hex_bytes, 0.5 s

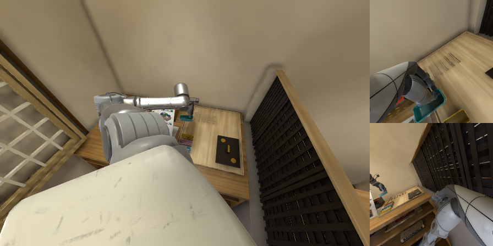R 151 639 -191, -37 52 77, 85 -14 50, 104, tips 9 -10 133, 25 112 135, 6 113 135, -11 113 131. L 37 600 602, 5 97 -26, -28 -23 -93, 0, tips 17 -42 134, 24 -57 134, 5 -56 132, -11 -44 71. Base. Head 64 48. Camera 764, 0 75 66, 100 0 0

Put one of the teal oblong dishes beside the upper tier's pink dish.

8047F88018008008000008008008008008008008008008008008008003855E95528049A0891FFF800800800800800800800800800800800800800800800800800
